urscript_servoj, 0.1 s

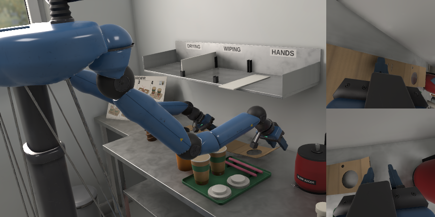R joints 9 33 70 4 -65 -13, 755 -305 86, 62 -3 -79, 5 -100 8, 43. L joints -2 46 31 38 -44 -4, 789 91 20, 56 -45 -70, 4 -83 56, 0. Torso joints 629. Base. Camera -349 -1077 724, 54 78 -31, 80 -59 -10
servoj([0.1512, 0.5682, 1.2274, 0.0663, -1.1342, -0.2335]) # right
rq_move(138) # right
servoj([-0.0430, 0.7947, 0.5436, 0.6566, -0.7636, -0.0778]) # left
rq_move(255) # left
set_torso([0.629])
set_base([0.000, 0.000, 0.0000])

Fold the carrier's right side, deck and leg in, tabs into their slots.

servoj([0.1873, 0.5782, 1.1814, 0.1551, -1.1135, -0.2580]) # right
servoj([-0.0428, 0.8024, 0.5204, 0.6601, -0.7547, -0.0866]) # left
rq_move(252) # left
set_base([0.000, 0.000, -0.0006])
